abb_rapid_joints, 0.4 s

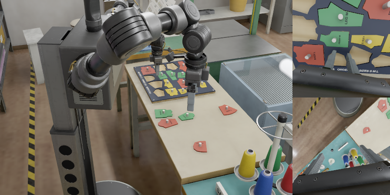R joints 147 37 -124 115 -76 41 167, 439 -294 434, 0 0 -100, 13 99 0, 110. L joints 84 95 -113 114 -63 -11 -62, 262 579 59, 0 0 -100, 20 -98 0, 32. Torso joints 780. Base. Camera 384 -1244 1033, -9 84 -54, 100 10 -1
T_ROB_R: MoveAbsJ [147.2,37.0,-124.1,115.2,-76.1,41.2,167.2], vmax, fine, tool0;
T_ROB_R: g_MoveTo 110.0;
T_ROB_L: MoveAbsJ [84.4,95.1,-113.4,114.0,-62.8,-11.2,-62.1], vmax, fine, tool0;
T_ROB_L: g_MoveTo 31.7;
Set_torso [780.0];
Set_base [0.0,0.0,0.0];

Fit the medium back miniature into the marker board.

T_ROB_R: MoveAbsJ [147.1,37.1,-124.1,115.4,-76.0,41.1,167.3], vmax, fine, tool0;
T_ROB_L: MoveAbsJ [86.2,81.3,-116.5,123.6,-64.4,-16.7,-22.2], vmax, fine, tool0;
Set_torso [781.1];
